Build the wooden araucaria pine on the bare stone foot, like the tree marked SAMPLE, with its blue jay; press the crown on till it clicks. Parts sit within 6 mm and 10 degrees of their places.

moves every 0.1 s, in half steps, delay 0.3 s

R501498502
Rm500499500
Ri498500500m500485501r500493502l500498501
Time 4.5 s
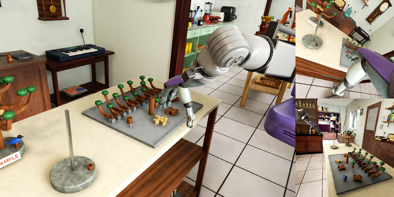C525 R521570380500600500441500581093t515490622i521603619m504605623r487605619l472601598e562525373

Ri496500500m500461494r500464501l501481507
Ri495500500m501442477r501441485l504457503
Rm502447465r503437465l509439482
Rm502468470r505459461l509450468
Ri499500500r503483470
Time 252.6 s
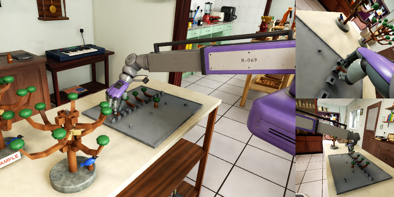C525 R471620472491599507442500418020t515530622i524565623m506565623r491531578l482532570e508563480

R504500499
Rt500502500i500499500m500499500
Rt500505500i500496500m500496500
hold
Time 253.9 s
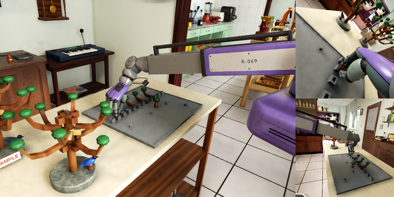C525 R471622472491599507442500418008t516537622i523561622m507560623r491531577l482532569e508565480

Rr500499496l501499496
Rm499490496r500499496
Rr500499496l501499496
Rt501516493r500499496
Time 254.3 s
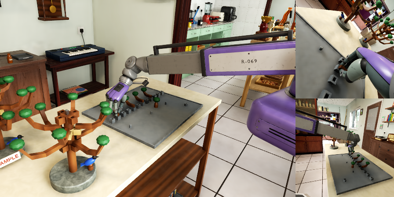C525 R471622472491599507442500418007t516538621i524560622m506559622r491530573l483531563e508565480

R502494499
R502488499r500499496l500500498
R502478499
R502464499r500500496l500501499
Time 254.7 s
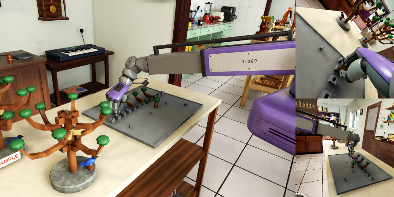C525 R471622472491599507442500418007t515538621i524560622m506559623r492529569l484530559e508565480

R499452492500504500500
R496440478500512500500
R493434460498522501500r500500497l501500500
R490430446498532501500
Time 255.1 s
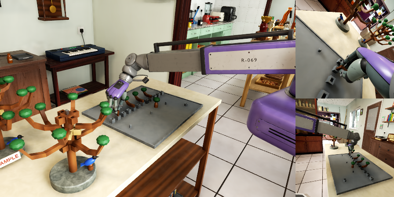C525 R470615471491599507441500419007t515538621i524560622m506559623r492528566l483531557e508560479

R487430437501538502500
R485428431501540502500
R484430425501542502500
R483430421501544502500
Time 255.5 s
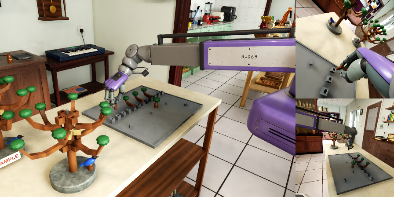C525 R468603462492599508428500431007t515538621i524560622m506559623r492528565l483531556e511549467

R483430416501546502500
R483430416501548502500
R482432413499550503500
R481434411499550503500
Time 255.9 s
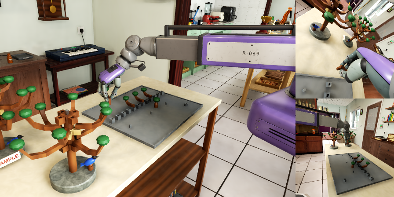C525 R465590448495599511411500455007t515538621i524560622m506559623r492528565l483531556e514538448

R481434411501550502500
R484436412501550502500
R486442411501548502500
R486446411501548502500
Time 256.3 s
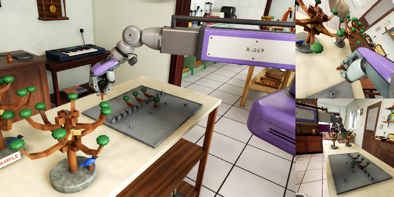C525 R461578431498599512401499486007t515538621i524560622m506559623r492528565l483531556e514527426

R483452410500546500500t501515494r500501498
R483458410500546500500
R485468414500544500500
R483476416500542500500
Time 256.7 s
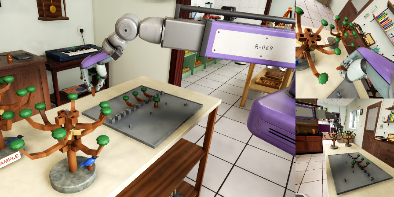C525 R458566412502599513402499522007t515538621i524560622m506559623r492528565l483531556e511519404

R484488423500536500500
R485498431500530500500
R488510445500524500500
R490520461499518498500
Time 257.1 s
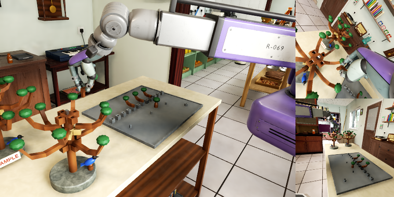C525 R455563398505599512410499544007t515538621i524560622m506559623r492529564l483531556e504515385

R493522477499510498500
hold
R501502497
hold
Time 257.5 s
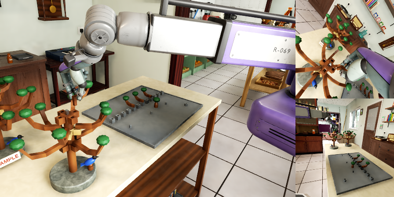C525 R453566389507599512417499556007t515538621i524560622m506559623r492529564l483531556e499518375

hold
hold
hold
R501498504
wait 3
R503500501501500504500
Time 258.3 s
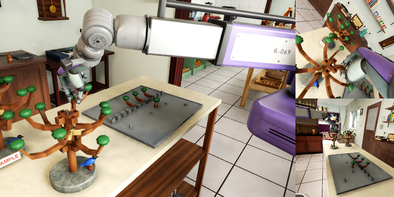C525 R453567389507599511417499556007t515538621i524560622m506559623r492529564l483531556e499518375

R504504499503496507500
R504508499505496509500t500515494m500490495
R504510499
R503512501
R503510501
